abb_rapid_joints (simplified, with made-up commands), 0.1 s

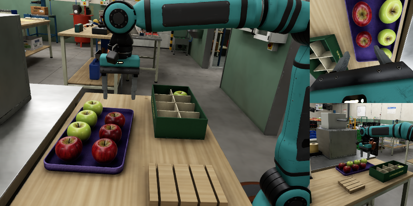R joints -2 3 95 0 83 83, 686 16 981, 0 0 -100, 99 14 0, 73. Camera 591 675 1238, -2 -92 -39, -100 -1 8
MoveAbsJ [-1.6,2.7,94.6,-0.2,82.7,83.4], v10, fine, tool0;
g_MoveTo 73.1;

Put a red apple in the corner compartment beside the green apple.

MoveAbsJ [-2.7,4.0,94.5,-0.2,81.7,86.2], v150, fine, tool0;
